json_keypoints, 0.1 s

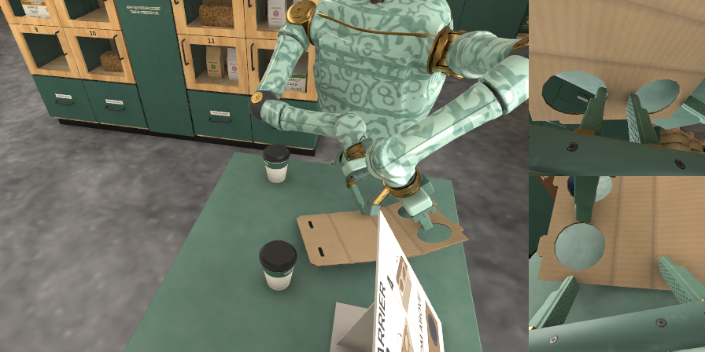R 432 240 25, 37 74 -57, 88 -47 -4, 100. L 462 342 58, -37 35 -86, -64 -77 -3, 26. Base. Camera 1121 464 666, -58 -51 -63, -64 77 -3
{"right": {"points": [387.3, 151.6, 93.1, 378.8, 268.3, 27.3, 484.7, 211.4, 22.7]}, "left": {"points": [506.7, 300.3, 161.2, 447.4, 324.2, 56.9, 477.1, 359.8, 58.6]}, "base": [0.0, 0.0, 0.000]}

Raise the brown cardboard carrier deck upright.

{"right": {"points": [386.4, 166.9, 87.3, 390.8, 284.8, 23.5, 488.6, 215.7, 15.5]}, "left": {"points": [514.6, 288.1, 160.6, 448.8, 317.2, 62.5, 474.5, 348.5, 62.9]}, "base": [0.0, 0.1, 0.000]}
